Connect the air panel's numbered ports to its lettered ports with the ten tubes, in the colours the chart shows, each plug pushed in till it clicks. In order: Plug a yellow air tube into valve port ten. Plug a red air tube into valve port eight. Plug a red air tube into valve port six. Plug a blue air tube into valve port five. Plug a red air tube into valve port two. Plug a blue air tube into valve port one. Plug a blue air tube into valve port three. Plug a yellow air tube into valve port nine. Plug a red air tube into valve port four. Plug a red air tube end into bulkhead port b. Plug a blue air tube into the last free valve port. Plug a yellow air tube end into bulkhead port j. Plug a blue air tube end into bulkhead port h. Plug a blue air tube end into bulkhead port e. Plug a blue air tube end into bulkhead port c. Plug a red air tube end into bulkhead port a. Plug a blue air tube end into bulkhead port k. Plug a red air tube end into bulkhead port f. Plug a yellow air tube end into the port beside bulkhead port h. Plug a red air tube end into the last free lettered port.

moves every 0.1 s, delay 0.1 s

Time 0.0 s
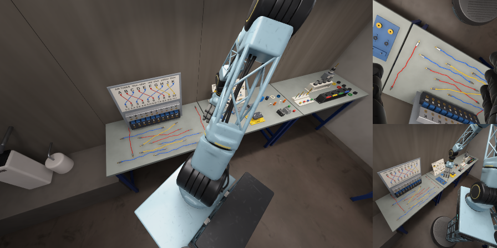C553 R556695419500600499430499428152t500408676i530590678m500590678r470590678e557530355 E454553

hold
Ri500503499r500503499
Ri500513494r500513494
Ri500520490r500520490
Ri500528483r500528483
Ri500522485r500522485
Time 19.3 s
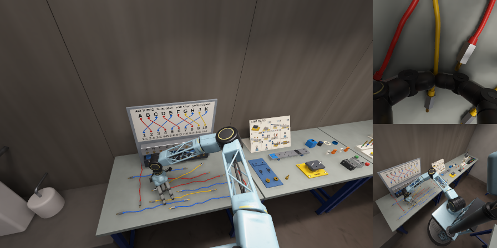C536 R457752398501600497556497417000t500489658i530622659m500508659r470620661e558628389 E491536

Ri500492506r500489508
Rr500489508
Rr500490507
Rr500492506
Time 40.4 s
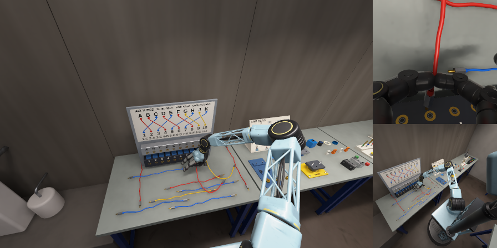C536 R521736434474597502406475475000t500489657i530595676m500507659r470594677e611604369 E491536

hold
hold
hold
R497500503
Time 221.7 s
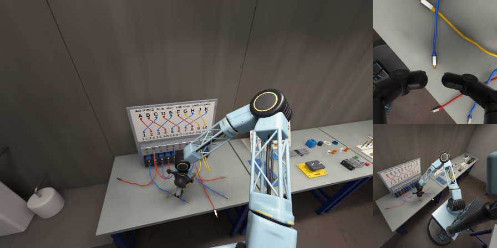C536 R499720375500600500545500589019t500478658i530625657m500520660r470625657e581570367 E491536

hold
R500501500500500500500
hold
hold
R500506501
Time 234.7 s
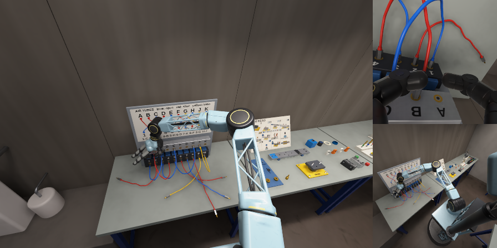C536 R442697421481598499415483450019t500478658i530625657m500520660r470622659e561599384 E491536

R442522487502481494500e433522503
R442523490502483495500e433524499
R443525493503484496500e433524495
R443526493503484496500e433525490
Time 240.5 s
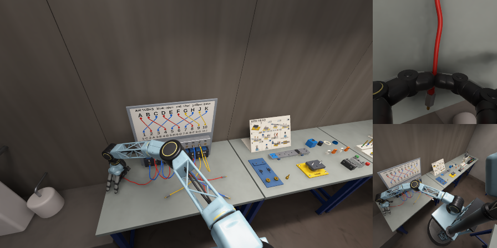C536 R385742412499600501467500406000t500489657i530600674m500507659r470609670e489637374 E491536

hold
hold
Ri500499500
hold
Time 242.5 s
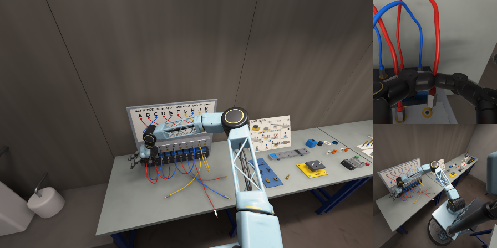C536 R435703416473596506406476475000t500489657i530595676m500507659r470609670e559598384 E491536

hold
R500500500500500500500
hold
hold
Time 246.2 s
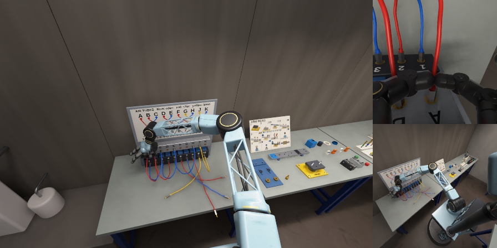C536 R433705428473596506406476476000t500489657i530598675m500508659r470610669e555603386 E491536

R501500497t500489501i500521486m500513501
R501499498t500489501i500514489m500511501r500510491
R502501497t500489502m500506501r500505496
R503501498499500500500t500490502m500501500r500505496
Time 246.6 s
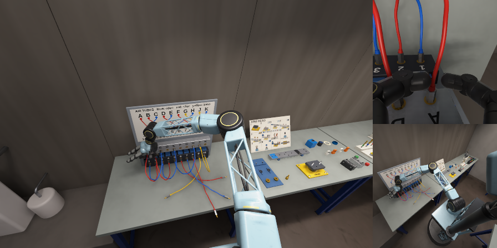C536 R433705427473596506406475475015t500482656i530622659m500520660r470620661e556602385 E491536

Rt500491502m500499500
Rt500491503r500503497
hold
R503500499
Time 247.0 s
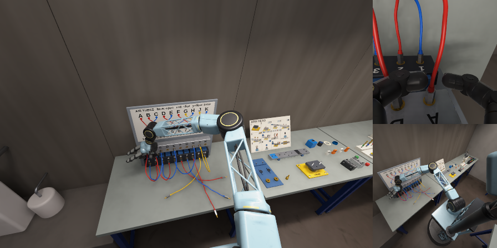C536 R433705427473596506407475474019t500478656i530624658m500520660r470624657e556603386 E491536

R505495497499502500500t500493503
R508489493499504500500t500494503e509492497
R520482485500511500500e518477492
R532479477499518499500e525460485
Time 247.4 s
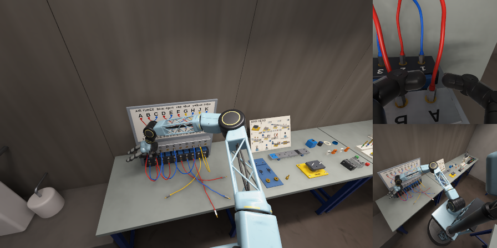C536 R435702425474596506405476478023t500474659i530624658m500520660r470624657e557601385 E491536

R542482472498525498500t500502500e525452480
R549490470497530496500t500505499e523454478
R553497470497532496500e521455476
R556500470496534496500t500504499e518457475
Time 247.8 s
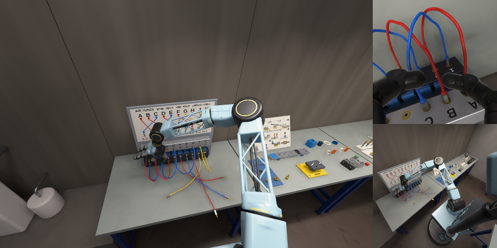C536 R454695413481597514404479517022t500475659i530624657m500520660r470624657e567582377 E491536

R557503471496534497500e517463475
R557507474495533497500e518470477
R558510477495531497500e519476479
R560512480495530498500e520480480
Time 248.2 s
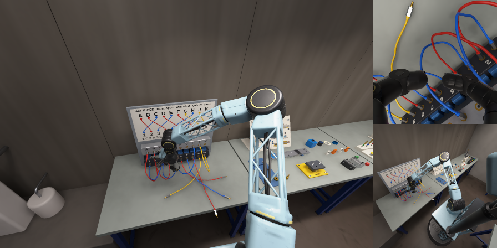C536 R479697402492598516423484562019t500478658i530624657m500520660r470624657e575565366 E491536

R559513482495529499500e522484481
R560514483495528499500e523488482
R560516485495527499500e524491483
R560517486496526499500e525493484
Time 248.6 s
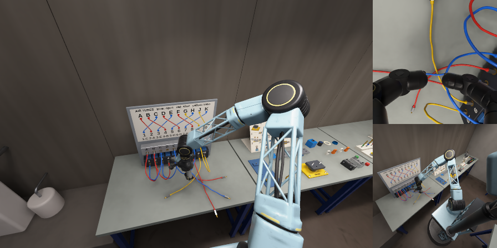C536 R504703394499599511456489589019t500478658i530624657m500520660r470624657e585558357 E491536

R560518487496525500500e527496484
R560518488496525500500e528498484
R560519489497525501500e529500484
R560519490497524501500e529501484
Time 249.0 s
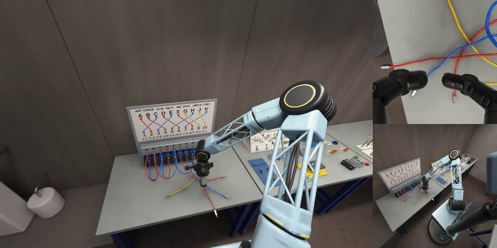C536 R530711388502600506493494600019t500478658i530624657m500520660r470624657e596555350 E491536

R561520489497523501500e530503483
R560520490497523501500e531506483
R555519491498521501500e528507484
R547516493498518501500e524506486
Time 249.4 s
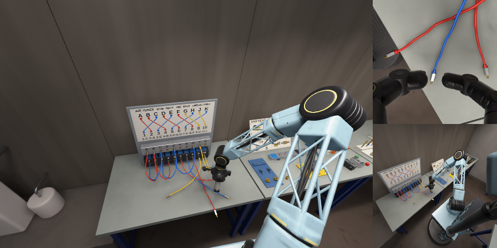C536 R556719383501600501528499596019t500478658i530624657m500520660r470624657e610557343 E491536

R533512495499513501500e517505490
R521507497499508500500
R510504499500504500500
R503501500
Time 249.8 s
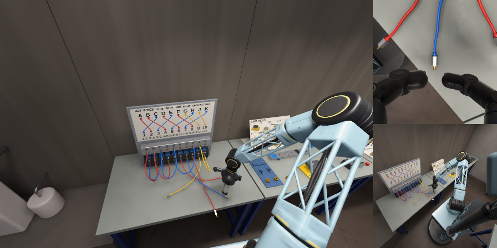C536 R569724381499600499544501590019t500478658i530624657m500520660r470624657e618559338 E491536

hold
hold
R498506501
R496514501
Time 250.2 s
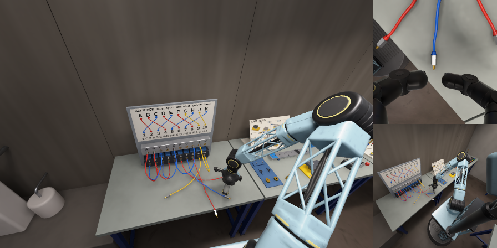C536 R569724382499600500545500589019t500478658i530624657m500520660r470624657e618559338 E491536

R493527502e496520523
R491537503e496529529
R491541503500500499500e494533531
R493540502e494533528
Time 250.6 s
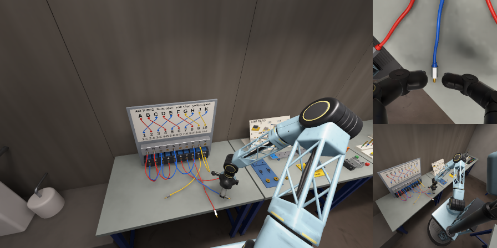C536 R566737383499600500545501589019t500478658i530624657m500520660r470624657e617568346 E491536

R495533501
R498526501
R499517500
R500511500
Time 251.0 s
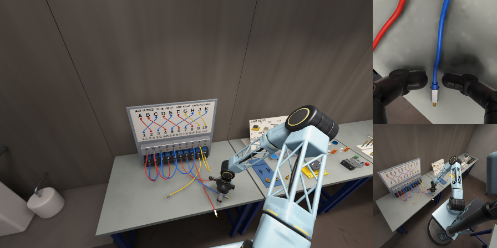C536 R564751383500600499545501589019t500478658i530624657m500520660r470624657e615580356 E491536

R500504500500500500500
Rt500499500
Rt500501499i500499501m500497499r500498502
Rt500503499i500494505m500494498r500493506
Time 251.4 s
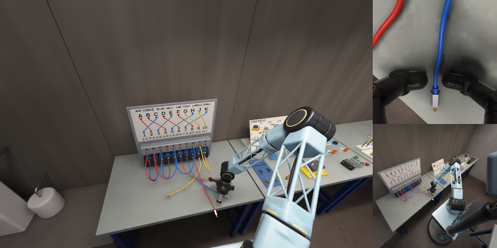C536 R564752383500600500545500590019t500478657i530625657m500520660r470624657e615582357 E491536

R500502500t500505498i500491507m500491496
Rt500510496i500491507m500484492r500492506
Rt500515492m500478487r500492506
Rt500515493i500492506m500481489r500492506
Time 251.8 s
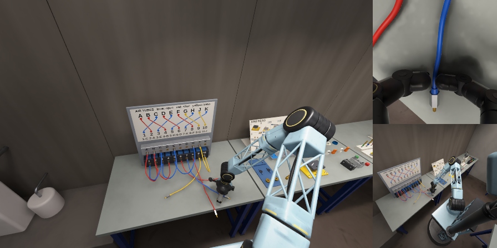C536 R564752383501600501544499590001t500484655i530619662m500508654r470619662e615582358 E491536

Rt500514493i500492506m500482490
Rt500515492r500492506
R500500500500500500500t500515491i500492506m500480488
Rt500516490m500479487r500492506
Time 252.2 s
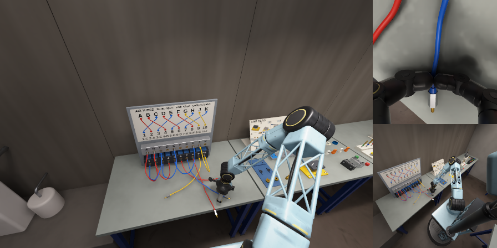C536 R564752384501600501545498589000t500486657i530616664m500508656r470616664e614582358 E491536

Rt500516490i500492505m500478487r500492505
Rt500517490i500492505r500492505
Ri500492505m500477486r500492505
Rt500518489i500492505m500477485r500492505
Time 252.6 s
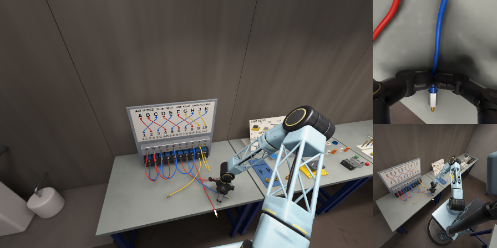C536 R564751384502600503545497589000t500486658i530611667m500508658r470612667e614581358 E491536

Rt500518488i500492505m500476484r500492505
R500502498497500502500i500492505r500492505
R501503497495500503500t500519487i500492505r500492505
R501500496495500503500i500492505
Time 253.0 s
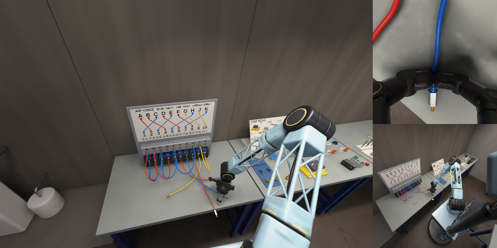C536 R565751384501600502545497589000t500486659i530610668m500508658r470610668e614581357 E491536

R501496496m500475483
R500491497i500492505r500492505
R500486499497501501500i500492504r500492505
R500483500r500494503
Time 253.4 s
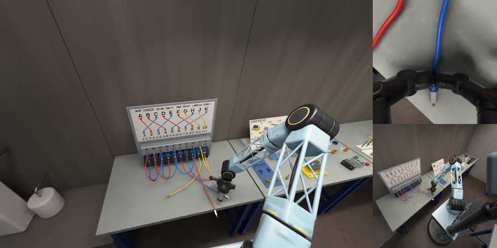C536 R565748383500600500545501589000t500487659i530603673m500508659r470604672e614578356 E491536

R500484500i500496502
R500490499i500496502
R500496499i500496502r500497501
R500499500r500497501
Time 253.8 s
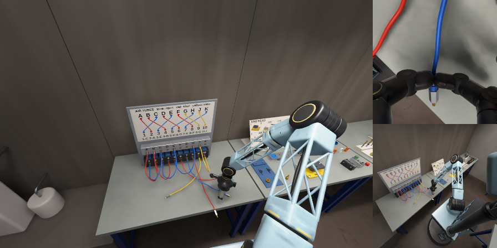C536 R565743383499600498545502589000t500487659i530597675m500508659r470598675e615574353 E491536

Rr500497501
Ri500499500r500498501
hold
R500496501500499500500
R500489502500497500500e503494494
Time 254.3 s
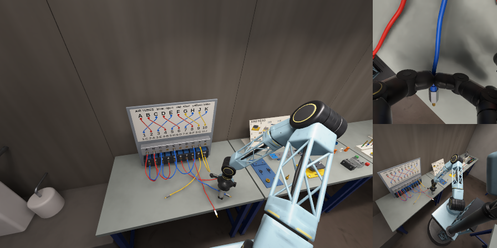C536 R565743383499600498545502589000t500487659i530594676m500508659r470595676e615573352 E491536

R501479506501491499500e503488489
R503469513502481498500e503480483
R504461520503473498500e503478479
R505459524503468497500e505479478
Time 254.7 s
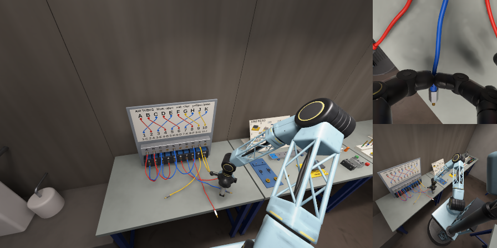C536 R565734386501600500531500595000t500487659i530594676m500508659r470595677e616568348 E491536

R506462525504465497500e508484479
R505466525504465498500e510488480
R503468525504466499500e512492481
R500471525504465500500e515498483
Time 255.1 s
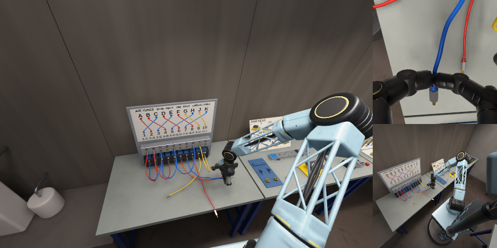C536 R568718397502600506482494598000t500487659i530595676m500508659r470595677e619560338 E491536

R498474525505464500500e518503486
R494478525505465501500e519509490
R490481524505465502500e520516493
R486485525505465502500e521523498
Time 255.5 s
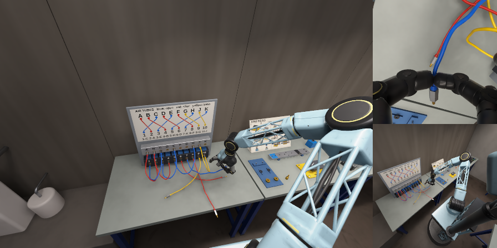C536 R566706407497599512435489575000t500487659i530595676m500508659r470595677e626562333 E491536

R483489524504464502500t500519487e522529503
R479492525504464503500m500474482e519535509
R476495526504465504500e516540514
R475498529503466504500t500519486e511545521
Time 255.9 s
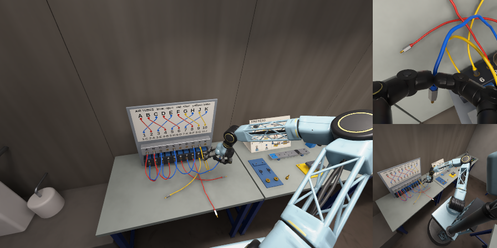C536 R559701418486598514406482531000t500487659i530595676m500508659r470595677e634573334 E491536

R475502533502468504500e504547527
R477507537502474503500t500520486e495545531
R481509536501481503500
R488508527501489502500
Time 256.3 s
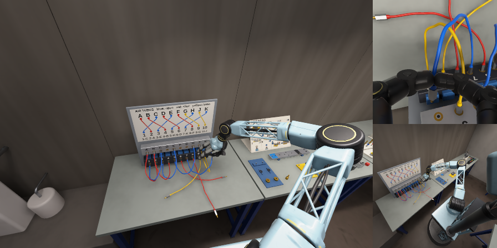C536 R548701431475597507404476485000t500487660i530595676m500508660r470595677e636593345 E491536

R494506516m500473481
R498503507
Rm500473480
R501500500
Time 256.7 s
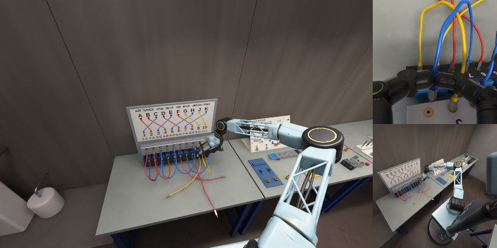C536 R544704440473596505406475475000t500487660i530595676m500508660r470595677e632600351 E491536

hold
hold
hold
R500498504502500500500
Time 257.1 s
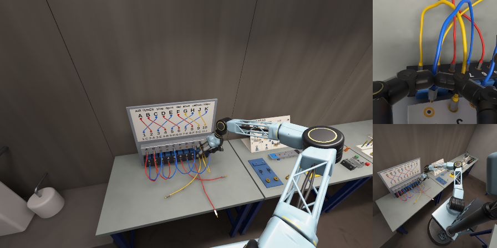C536 R545704440473596505406475476000t500487660i530595676m500508660r470595677e633600351 E491536

R500496507503500500500
R500496509503501501500
R500497509503501501500
R499500509
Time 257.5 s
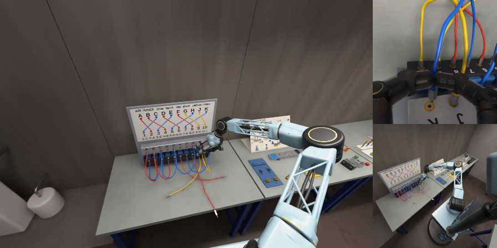C536 R545703442472596509406475475000t500487660i530595676m500508660r470595677e633599351 E491536

R498502508
R497504507501500500500
R498503505e499507504
R499504503499500500500e498507505
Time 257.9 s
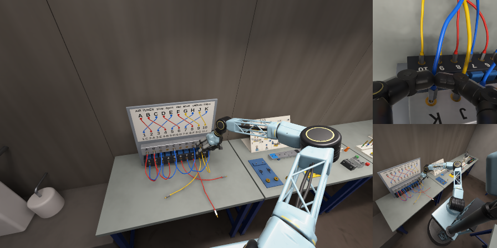C536 R544704446472595511406475475000t500487660i530595676m500508660r470595677e631600352 E491536

R500505502498500499500e496505506
R499504502498499499500e496502504
Re498502502
hold
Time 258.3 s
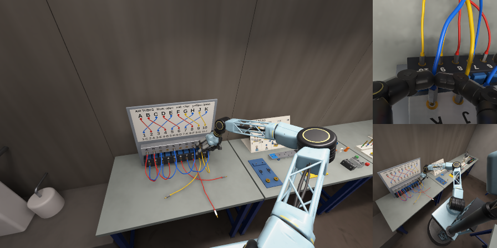C536 R544706447473596508406475475000t500487660i530595676m500508660r470595677e630603354 E491536

hold
R499498504
R498497507
R498497509
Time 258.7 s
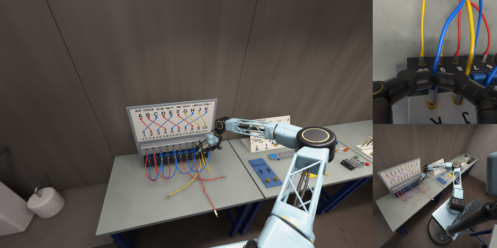C536 R544705447473596508406475475000t500487660i530595676m500508660r470595677e630603355 E491536

R498498511
R497499511
R497500512
R497500511
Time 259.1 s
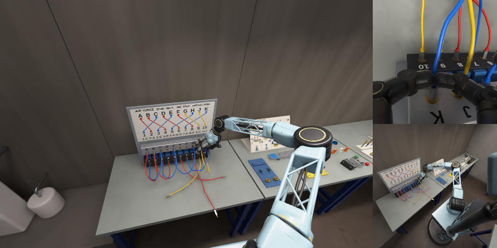C536 R543704450473596508406475475000t500487660i530595676m500508660r470595677e628603357 E491536

R498500509
hold
hold
R499500504m500473481
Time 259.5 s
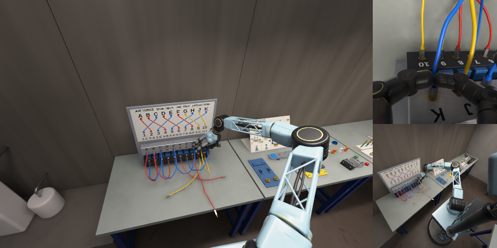C536 R543704452473596508406475475000t500487660i530595676m500508660r470595677e627604358 E491536

R500500500t500513490i500508496m500481487r500508496
R500500499t500501495i500520489m500498495r500517491
R500501499t500492498i500519489m500510499r500528482
Rt500490498i500520487m500512500
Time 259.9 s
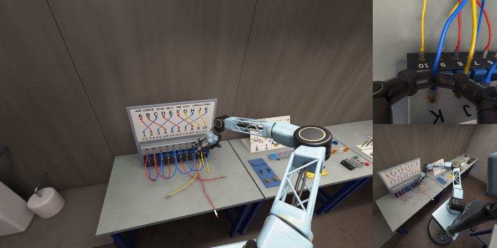C536 R543704450473596508406475475000t500487659i530602673m500508660r470602673e628603357 E491536

R500499500t500489500i500514489m500513502r500512490
Rt500495500m500506501r500505495
R500500499m500501501
Ri500505496
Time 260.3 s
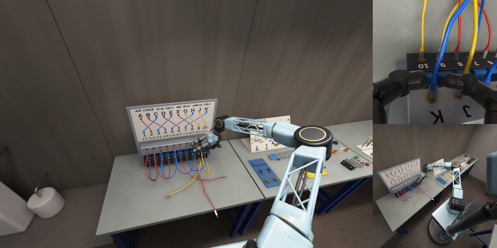C536 R543704450473596508406475475020t500477657i530621660m500521660r470622659e628602356 E491536

hold
R500498499t500501501
R500492496500502500500i500501499e503496496
R501486490500505500500e505487491
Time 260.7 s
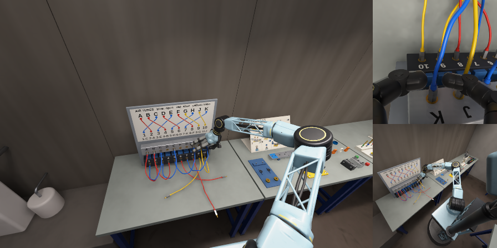C536 R543704449473596508406475475019t500477657i530625657m500520660r470624657e628602356 E491536

R503481475499514499500e506468482
R504479462499524498500e504450473
R503485458499528498500e498446473
R503493460498529498500e491449478
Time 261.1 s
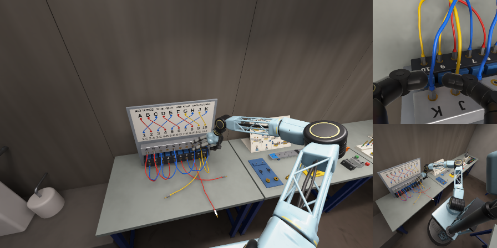C536 R544697440476596513403477495019t500478658i530625657m500520660r470624657e630589348 E491536

R503500462497530498500e485453482
R503502463497530498500
R502502464497529499500
R502504466497529499500e475465491
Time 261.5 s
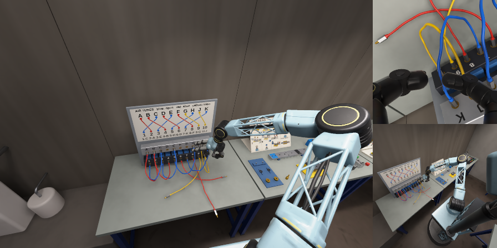C536 R546696424487597519410481538019t500478658i530625657m500520660r470624657e624568340 E491536

R502507466496530499500e474470494
R502509467496531499500e473474497
R502510468496532500500e474478500
R501511469496533500500e476483502
